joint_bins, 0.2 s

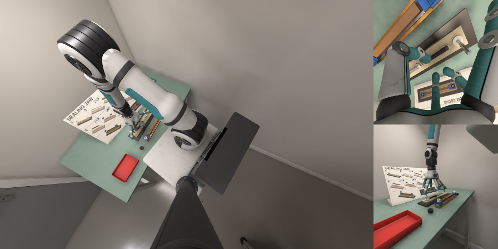R joints -11 43 122 -1 15 1, 468 78 74, 0 0 -100, 98 18 0, 34, tips 0 -28 133, 113 -37 129, 14 19 133, -14 19 133, -113 -37 129. Torso joints 857. Base. Camera -24 142 927, 21 -29 -93, -81 -59 0

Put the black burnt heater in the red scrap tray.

128 128 128 128 128 128 49 128 128 128 128 128 128 128 128 128 128 128 128 128 128 128 128 128 128 128
